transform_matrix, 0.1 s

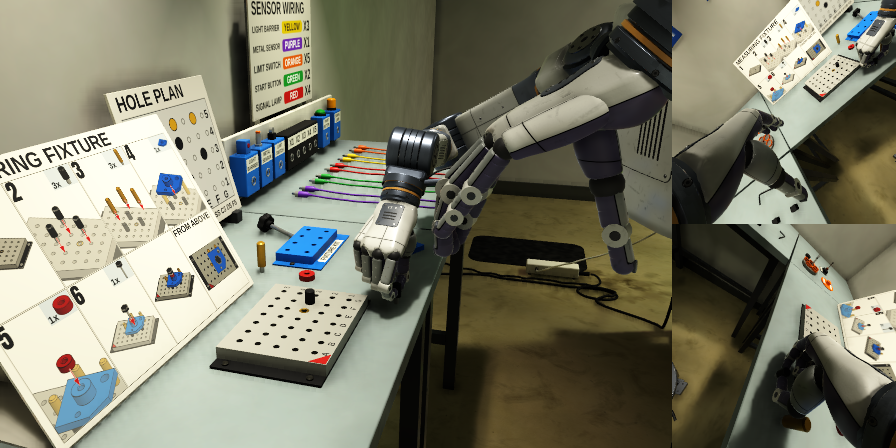R 425 -74 12, 0 0 -100, 53 85 0, 3, tips 18 33 106, 19 58 108, 6 44 71, -10 40 63, -21 39 57. L 397 338 252, 0 0 -100, -87 50 0, 96, tips 15 12 123, 21 -106 124, 4 -106 125, -13 -107 122, -28 -104 102. Base. Camera 574 743 415, -7 -94 -33, -100 8 -1
right matrix: -0.850 0.527 -0.002 0.425 0.527 0.850 0.002 -0.074 0.003 0.000 -1.000 0.012; gripper: 0.003; thumb: 0.018 0.033 0.106; index: 0.019 0.058 0.108; middle: 0.006 0.044 0.071; ring: -0.010 0.040 0.063; little: -0.021 0.039 0.057
left matrix: -0.497 -0.868 0.002 0.397 -0.868 0.497 -0.003 0.338 0.002 -0.004 -1.000 0.252; gripper: 0.096; thumb: 0.015 0.012 0.123; index: 0.021 -0.106 0.124; middle: 0.004 -0.106 0.125; ring: -0.013 -0.107 0.122; little: -0.028 -0.104 0.102
base: 0.000 0.000 0.000

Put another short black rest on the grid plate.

right matrix: -0.850 0.527 -0.002 0.425 0.527 0.850 0.002 -0.074 0.002 0.001 -1.000 0.019; gripper: 0.000; thumb: 0.018 0.037 0.104; index: 0.020 0.053 0.106; middle: 0.006 0.044 0.068; ring: -0.010 0.040 0.061; little: -0.020 0.040 0.054
